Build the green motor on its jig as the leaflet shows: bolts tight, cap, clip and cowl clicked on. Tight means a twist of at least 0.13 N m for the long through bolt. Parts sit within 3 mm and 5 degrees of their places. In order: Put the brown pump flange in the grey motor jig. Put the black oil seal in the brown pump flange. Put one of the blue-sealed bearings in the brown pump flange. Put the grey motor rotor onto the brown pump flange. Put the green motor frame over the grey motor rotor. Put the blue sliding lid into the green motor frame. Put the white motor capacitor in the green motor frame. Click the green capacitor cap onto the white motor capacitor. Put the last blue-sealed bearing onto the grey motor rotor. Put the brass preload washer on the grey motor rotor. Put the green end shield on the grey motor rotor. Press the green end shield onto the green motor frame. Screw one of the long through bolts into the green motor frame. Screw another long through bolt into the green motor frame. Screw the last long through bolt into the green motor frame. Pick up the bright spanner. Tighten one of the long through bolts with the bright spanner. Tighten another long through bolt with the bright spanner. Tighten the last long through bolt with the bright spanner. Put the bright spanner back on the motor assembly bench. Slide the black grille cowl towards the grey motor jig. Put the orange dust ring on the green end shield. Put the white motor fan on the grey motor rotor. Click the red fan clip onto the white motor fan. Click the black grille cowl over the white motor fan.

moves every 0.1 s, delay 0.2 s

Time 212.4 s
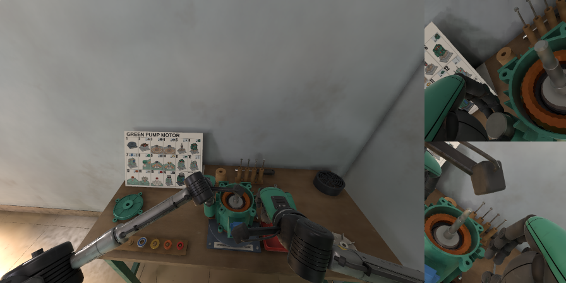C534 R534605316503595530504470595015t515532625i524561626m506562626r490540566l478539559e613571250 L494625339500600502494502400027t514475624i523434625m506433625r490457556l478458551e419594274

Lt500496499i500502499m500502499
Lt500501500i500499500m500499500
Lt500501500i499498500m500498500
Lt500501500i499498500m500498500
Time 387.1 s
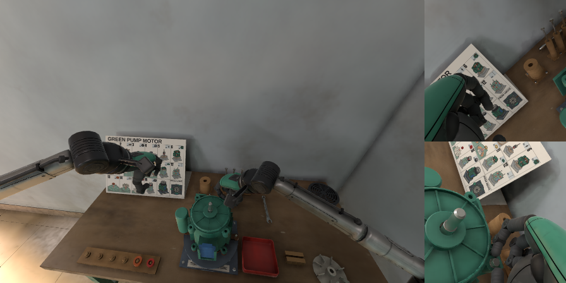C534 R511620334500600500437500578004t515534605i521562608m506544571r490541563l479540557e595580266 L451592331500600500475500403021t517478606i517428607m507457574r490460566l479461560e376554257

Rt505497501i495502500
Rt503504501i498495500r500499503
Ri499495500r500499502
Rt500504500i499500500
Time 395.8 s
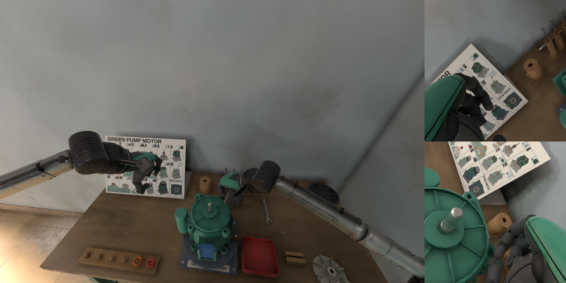C534 R511620334500600500437500578003t519535605i518560608m506544570r490541563l478541557e595580266 L451592331500600500475500403021t517478606i517428607m507457574r490460566l479461560e376554257

Rt488501500i510497500
Rt490503500i508496500
Rt497505500i502494500
Rt504509499i496491498
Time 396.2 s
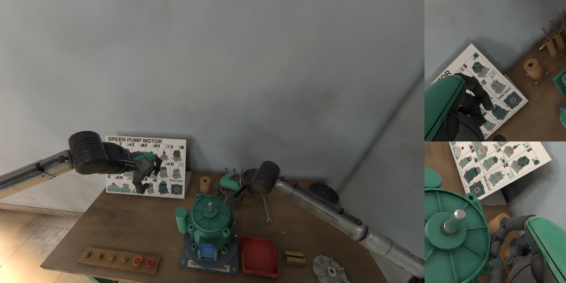C534 R511619334500600500437500578003t510535605i527560608m506544570r490541563l478541557e595580266 L451592331500600500475500403021t517478606i517428607m507457574r490460566l479461560e376554257

Rt508511497i494489496
Rt508507498i495492496
Rt508507497
Rt508507496i495492495
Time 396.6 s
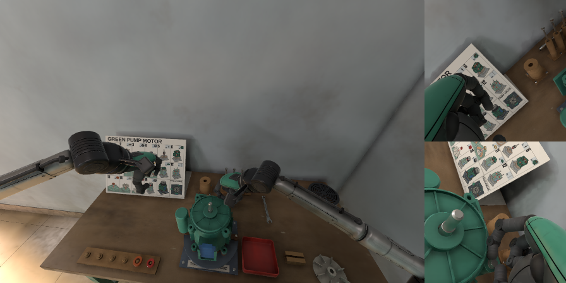C534 R511619334500600500437500578000t510540606i527555608m506544570r490541563l478541557e595580266 L451592331500600500475500403021t517478606i517428607m507457574r490460566l479461560e376554257

Rt508507495i495492494
Rt509508494
hold
Rt508510494
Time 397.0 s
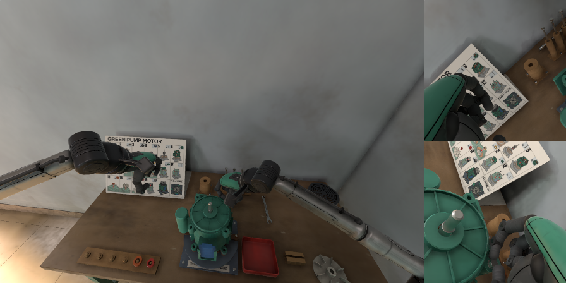C534 R511619334500600500437500578000t513538606i522557609m506544570r490541563l478541557e595580266 L451592331500600500475500403021t517478606i517428607m507457574r490460566l479461560e376554257

hold
Rt506510494
Rt503499500i498501499
Rt503497500i497504499
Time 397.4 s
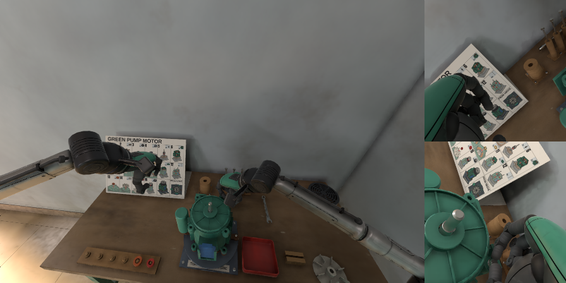C534 R511619334500600500437500578000t517538605i521558609m506544570r490541563l478541557e595580266 L451592331500600500475500403021t517478606i517428607m507457574r490460566l479461560e376554257

Rt502496500i497505499
Rt499497500i500504500
Rt494499500i505501500
Rt489501500i509498500
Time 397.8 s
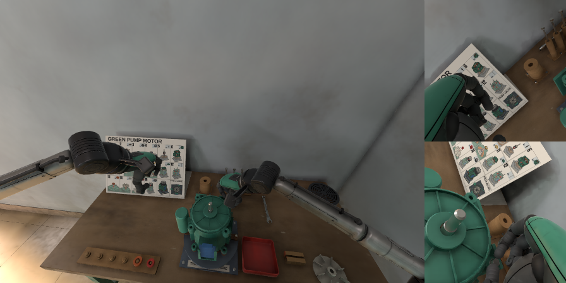C534 R511619334500600500437500577004t520535605i518562608m506544570r490541563l478541557e595580266 L451592331500600500475500403021t517478606i517428607m507457574r490460566l479461560e376554257

Rt489503500i509496500
Rt494504500i505495500
Rt501507499i499492498
Rt507510497i495489496
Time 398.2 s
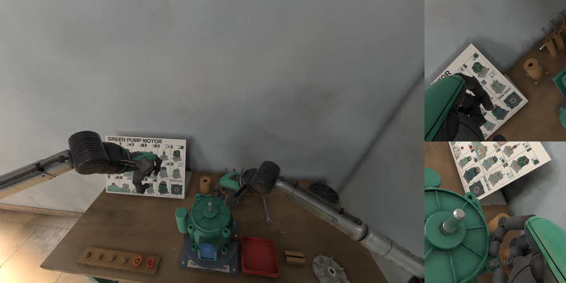C534 R511619334500600500437500578001t509536605i527559608m506544570r490541563l478541557e595580266 L451592331500600500475500403021t517478606i517428607m507457574r490460566l479461560e376554257

Rt508510496i494489495
Rt508506498i495492496
Rt508506497
Rt508506496i494492494
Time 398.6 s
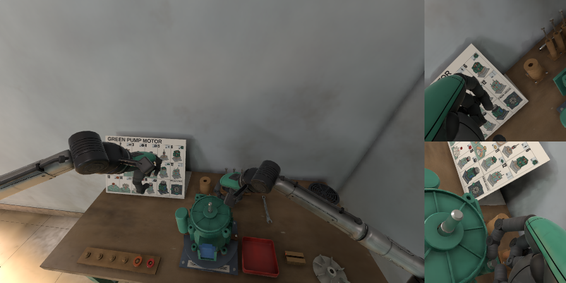C534 R511619334500600500437500578000t510541606i527555608m506544570r490541563l478541557e595580266 L451592331500600500475500403021t517478606i517428607m507457574r490460566l479461560e376554257

Rt509507495
Rt510507495
Ri498491494
Rt509508494
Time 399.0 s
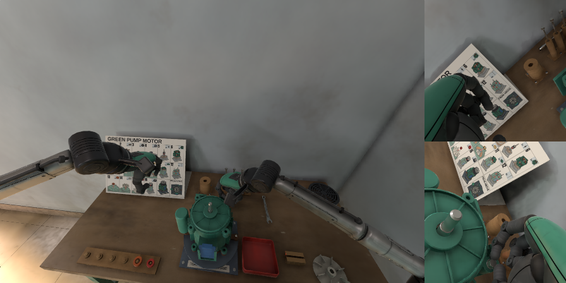C534 R511619335500600500437500578000t512540606i522556608m506544570r490541563l478541557e595580266 L451592331500600500475500403021t517478606i517428607m507457574r490460566l479461560e376554257

Rt509509495i499491495
hold
Rt506495500i499504500
Rt506494500i499507500
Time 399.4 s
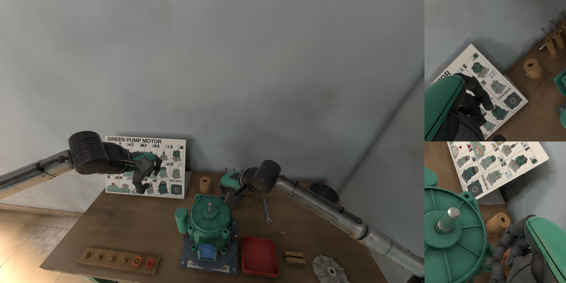C534 R512619335500600500437500578000t514539605i519556608m506544570r490541563l478541557e595580266 L451592331500600500475500403021t517478606i517428607m507457574r490460566l479461560e376554257

Rt504495500
Rt497498500i503503500
Rt491500500i508499500
Rt488502500i510496500
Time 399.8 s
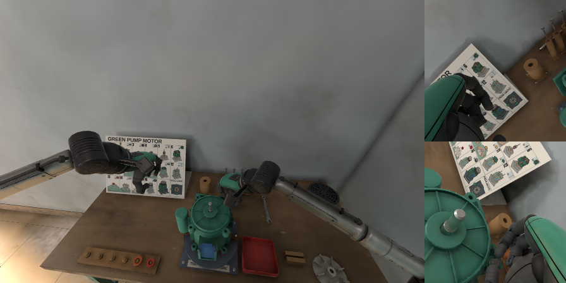C534 R511619334500600500437500578005t519534605i519563608m506544570r490541563l478541557e595580266 L451592331500600500475500403021t517478606i517428607m507457574r490460566l479461560e376554257

Rt492504500i507495500
Rt498506499i501494499
Rt505509498i496491497
Rt508511496i494489495
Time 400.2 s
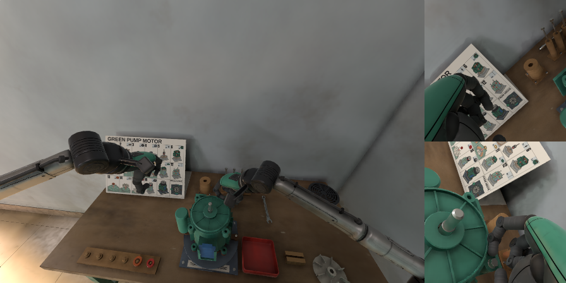C534 R511619334500600500437500578000t508537605i528558608m506544570r490541563l478541557e595580266 L451592331500600500475500403021t517478606i517428607m507457574r490460566l479461560e376554257

Rt508507498i495492497
Ri495492496
Rt509507496i495492495
Rt509507495i495492494
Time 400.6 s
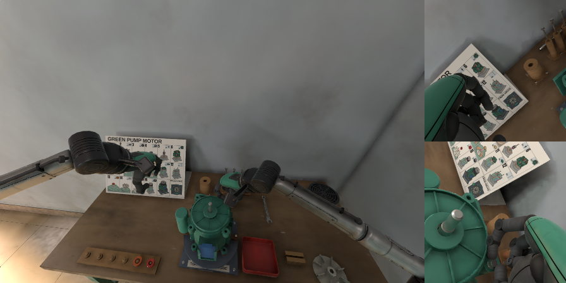C534 R511619334500600500437500578000t510540606i526555608m506544570r490541563l478541557e595580266 L451592331500600500475500403021t517478606i517428607m507457574r490460566l479461560e376554257

Rt509508494
Rt509509494
Rt508510494
Ri499490494
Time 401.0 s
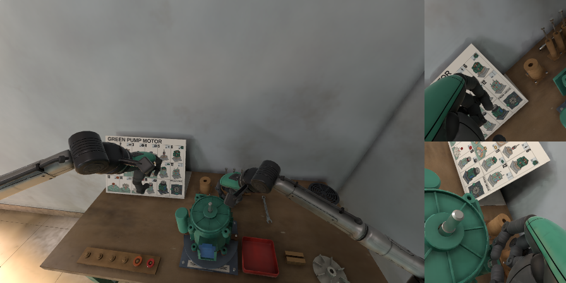C534 R511619334500600500437500578000t514538606i522557609m506544570r490541563l478541557e595580266 L451592331500600500475500403021t517478606i517428607m507457574r490460566l479461560e376554257

hold
Rt503498500i498501499
Rt503497500i499504500
R500502500t502496500i499505500
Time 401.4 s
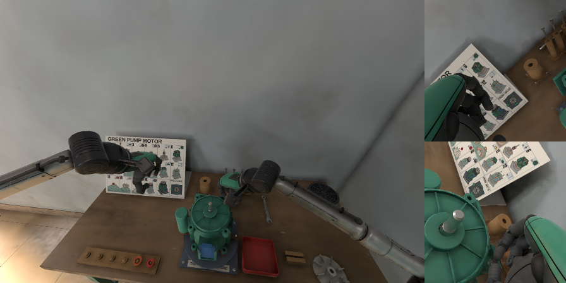C534 R511619334500600500437500577000t518537606i518558609m506544570r490541563l478541557e595580266 L451592331500600500475500403021t517478606i517428607m507457574r490460566l479461560e376554257

Rt498497500i501504500
Rt493499500i506501500
Rt489501500i510498500
Rt490503500i509496500
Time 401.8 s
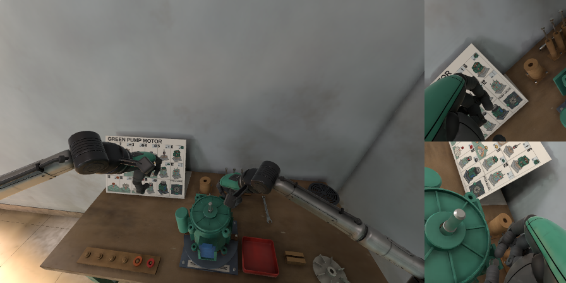C534 R511620334500600500437500577005t517534605i520563608m506544570r490541563l478541557e595580266 L451592331500600500475500403021t517478606i517428607m507457574r490460566l479461560e376554257

Rt495505499i503494499
Rt502508498i497492497
Rt507511497i494489496
Rt509508498
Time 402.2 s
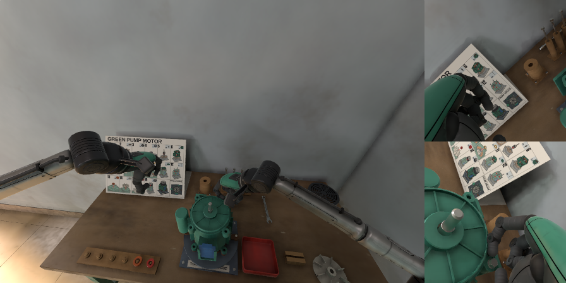C534 R511619334500600500437500578000t509539605i527556607m506544570r490541563l478541557e595580266 L451592331500600500475500403021t517478606i517428607m507457574r490460566l479461560e376554257

hold
Rt509507496i496492495
Ri495492494
Rt509507495
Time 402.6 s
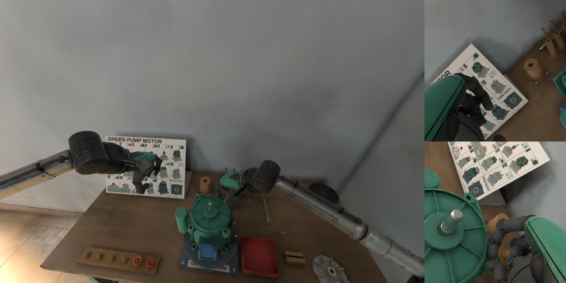C534 R511619335500600500437500578000t511540606i526556609m506544570r490541563l478541557e595580266 L451592331500600500475500403021t517478606i517428607m507457574r490460566l479461560e376554257

hold
Rt509508494i498491494
hold
Rt509509495i500491495
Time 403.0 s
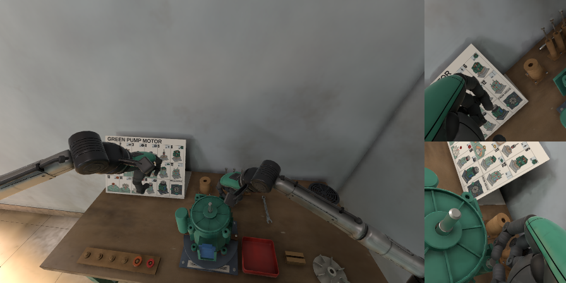C534 R511619335500600500437500578000t513540605i521556608m506544570r490541563l478541557e595580266 L451592331500600500475500403021t517478606i517428607m507457574r490460566l479461560e376554257

Rt506497501i499502501
Rt506495501i499504501
Rt506494500i499507500
Rt502497499
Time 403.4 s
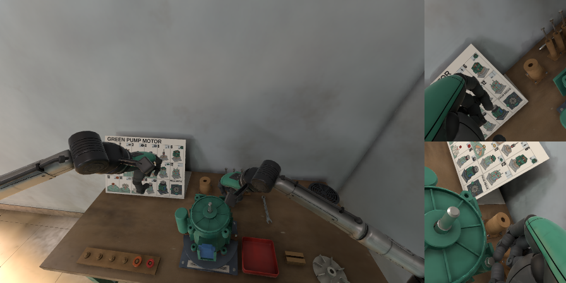C534 R511619334500600500437500578000t517537606i518558608m506544570r490541563l478541557e595580266 L451592331500600500475500403021t517478606i517428607m507457574r490460566l479461560e376554257

Rt495499500i504502500
Rt490500500i508498500
Rt489502500i510496500
Rt493504500i506495500
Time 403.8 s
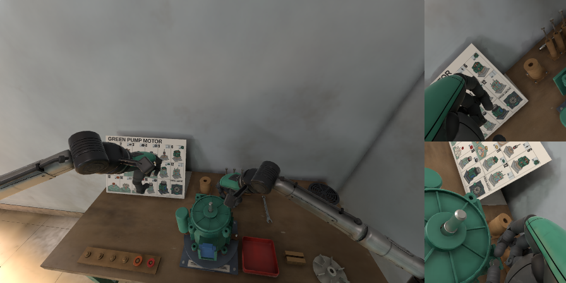C534 R511620334500600500437500578004t514534605i522562608m506544570r490541563l478541557e595580266 L451592331500600500475500403021t517478606i517428607m507457574r490460566l479461560e376554257

Rt500507499i500493499
Rt506510498i495490497
Rt508511496i494489495
Rt508506498i495492496
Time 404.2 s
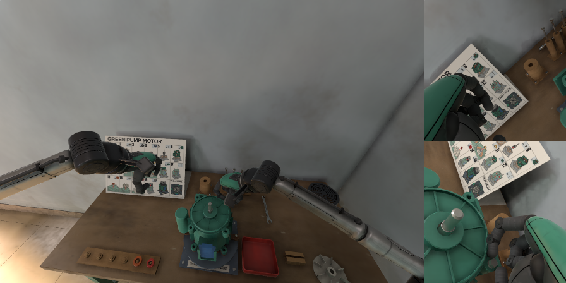C534 R511619334500600500437500578000t510540605i527555608m506544570r490541563l478541557e595580266 L451592331500600500475500403021t517478606i517428607m507457574r490460566l479461560e376554257

Rt508506497i494492495
Rt509506496
Rt509507495i496491494
Rt509508494i499492494
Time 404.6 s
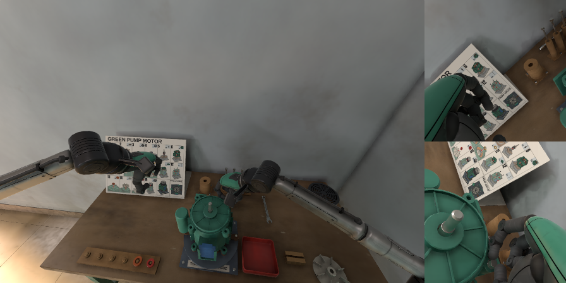C534 R511619335500600500437500578000t511540606i522556609m506544570r490541563l478541557e595580266 L451592331500600500475500403021t517478606i517428607m507457574r490460566l479461560e376554257

hold
Rt509508495i500492495
Ri499491495
R497501496
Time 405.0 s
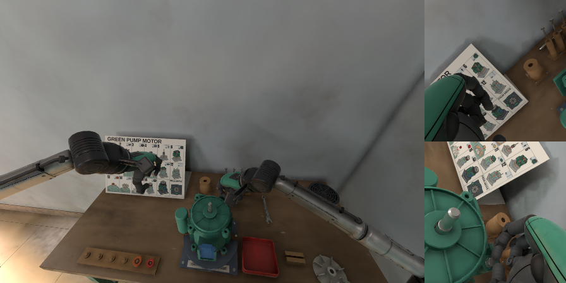C534 R511619335500600500437500578000t513540605i521557608m506544570r490541563l478541557e595580266 L451592331500600500475500403021t517478606i517428607m507457574r490460566l479461560e376554257

Rt506496500i498503500
Rt506494500i499506500
Ri499507500
Rt499497500i502504500
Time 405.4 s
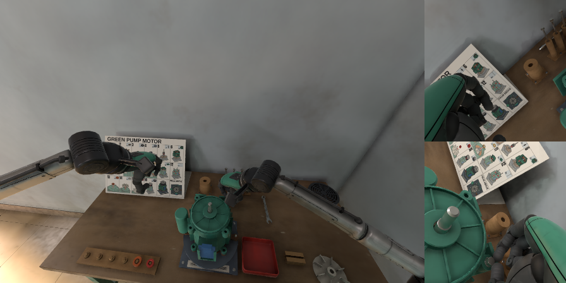C534 R512619335500600500437500578000t516537605i518557607m506544570r490541563l478541557e594580266 L451592331500600500475500403021t517478606i517428607m507457574r490460566l479461560e376554257

Rt492499500i507500500
Rt488502500i510497500
Rt490503500i508496500
Rt497506500i502494500
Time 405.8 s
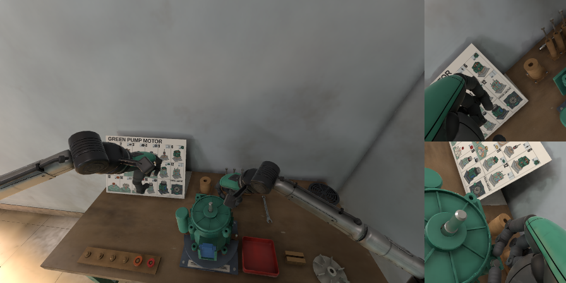C534 R511620334500600500437500577005t514534605i523562608m506544570r490541563l478541557e595580266 L451592331500600500475500403021t517478606i517428607m507457574r490460566l479461560e376554257

Rt504509499i497491498
Rt508511497i494489496
Rt509507498
Rt508506497i495492495
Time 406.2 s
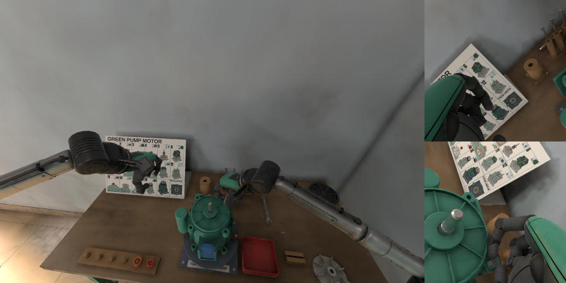C534 R511619335500600500437500578000t510541605i527555608m506544570r490541563l478541557e595580266 L451592331500600500475500403021t517478606i517428607m507457574r490460566l479461560e376554257

Rt509506496
hold
Rt509507495i495492494
Rt510507495
Ri495492494
